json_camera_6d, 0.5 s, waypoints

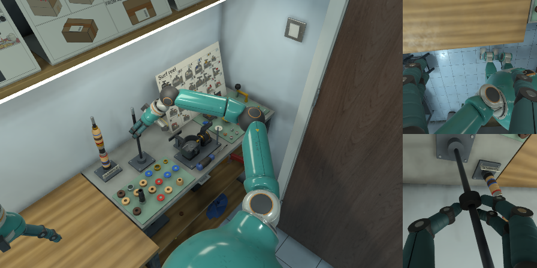R -257 -13 1256, -62 52 59, -35 49 -80, 22, tips 0 -20 144, 12 23 147, -12 13 144. L -383 264 672, -1 72 70, 77 -44 46, 126, tips 0 75 145, 12 -74 147, -12 -74 147. Base. Camera 1058, 1 -72 -70
{"right": {"position": [-0.257, -0.013, 1.256], "rotation": [0.702, 0.702, 0.121, -0.351, 0.489, -0.799], "gripper": 0.022, "thumb": [0.000, -0.020, 0.144], "index": [0.012, 0.023, 0.147], "middle": [-0.012, 0.013, 0.144]}, "left": {"position": [-0.383, 0.264, 0.672], "rotation": [-0.640, -0.542, 0.545, 0.769, -0.441, 0.463], "gripper": 0.126, "thumb": [0.000, 0.075, 0.145], "index": [0.012, -0.074, 0.147], "middle": [-0.012, -0.074, 0.147]}, "base": [0.000, 0.000, 0.000]}

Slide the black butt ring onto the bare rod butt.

{"right": {"position": [-0.257, 0.043, 1.311], "rotation": [0.702, 0.702, 0.121, -0.350, 0.488, -0.799], "gripper": 0.007, "thumb": [0.000, -0.012, 0.141], "index": [0.012, 0.011, 0.143], "middle": [-0.012, 0.014, 0.144]}, "left": {"position": [-0.383, 0.264, 0.672], "rotation": [-0.640, -0.542, 0.545, 0.769, -0.441, 0.463], "gripper": 0.126, "thumb": [0.000, 0.075, 0.145], "index": [0.012, -0.074, 0.147], "middle": [-0.012, -0.074, 0.147]}, "base": [0.000, 0.000, 0.000]}
